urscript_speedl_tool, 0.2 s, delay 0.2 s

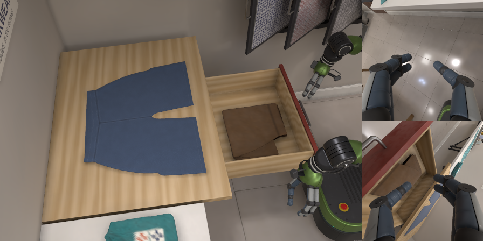R 465 1199 1052, -52 63 -58, -13 -73 -67, 45, tips 0 -32 145, 12 30 146, -12 30 146. L 314 1140 520, -32 74 -60, -40 46 79, 44, tips 0 31 146, 12 -30 147, -12 -30 147. Base. Camera 1453, -4 79 61, 100 5 0

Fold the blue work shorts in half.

speedl(in_tool([-0.083, 0.033, 0.011, 0.00, 0.31, -0.59]), a=5) # right
rq_move(164) # right
set_thumb([0.000, 0.000, 0.000]) # right
set_index([0.000, 0.000, 0.000]) # right
set_middle([0.000, 0.000, 0.000]) # right
speedl(in_tool([0.010, -0.014, 0.017, -0.01, -0.28, -0.39]), a=5) # left
rq_move(166) # left
set_thumb([0.000, 0.000, 0.000]) # left
set_index([0.000, 0.000, 0.000]) # left
set_middle([0.000, 0.000, 0.000]) # left
set_base([0.000, 0.000, 0.00])
